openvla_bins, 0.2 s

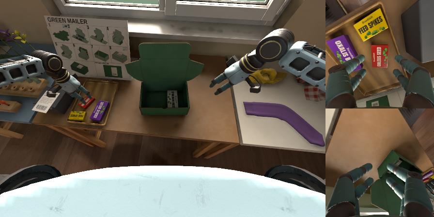R 229 -89 545, -29 34 89, -81 42 -42, 30, tips 19 -23 131, 19 23 131, -19 23 131, -19 -22 131. L -410 -63 666, 0 47 88, -86 -45 24, 63, tips 19 40 131, 19 -40 131, -19 -40 131, -19 40 131. Base. Head 0 62. Camera 1410, 0 -47 -88

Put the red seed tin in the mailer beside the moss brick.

128 128 128 128 128 128 68 128 128 128 128 128 128 128 128 128 128 128 128 128 128 128 128 128 128 145 128 128 128 128 128 128 128 128 128 128 128 128 128 128 128 128 128
